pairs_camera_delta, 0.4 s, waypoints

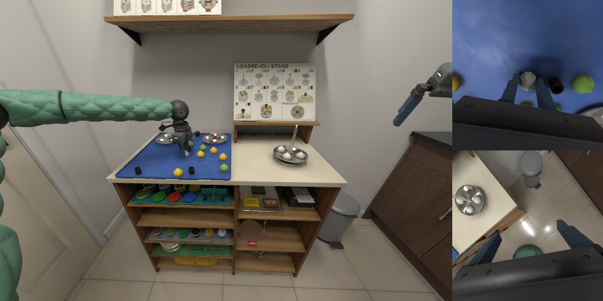R 469 -59 338, 16 67 72, 88 23 -41, 110. L -202 12 741, 0 87 50, 20 -49 85, 33. Base. Camera 397, 0 -87 -49

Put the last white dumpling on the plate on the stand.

L: position x=+30 y=-44 z=-25 rotation rx=+0.1 ry=+0.0 rz=+0.0 grip=-1 | base forward=+0 left=+0 turn_left=+0.0
